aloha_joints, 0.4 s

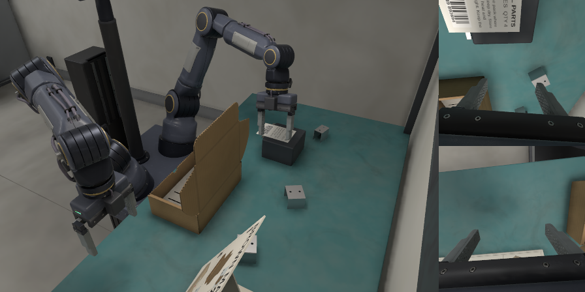R joints 4 -1 -18 86 -19 88 -23, 341 -439 157, 0 0 -100, 0 100 0, 110. L joints -23 23 -4 80 -3 71 -77, 502 73 146, 14 -31 -94, 98 -7 17, 80. Torso joints 424. Base. Camera 800 -728 724, -42 69 -59, 86 50 -4
[-0.398, 0.399, -0.065, 1.389, -0.051, 1.233, -1.339, 0.73, 0.069, -0.022, -0.321, 1.492, -0.330, 1.533, -0.401, 1.00, 0.424, 0.000, 0.000, 0.000]

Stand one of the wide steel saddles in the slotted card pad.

[-0.345, 0.628, 0.035, 1.098, -0.069, 1.417, -1.728, 0.73, 0.069, -0.022, -0.322, 1.492, -0.329, 1.534, -0.402, 1.00, 0.424, 0.000, 0.000, 0.000]
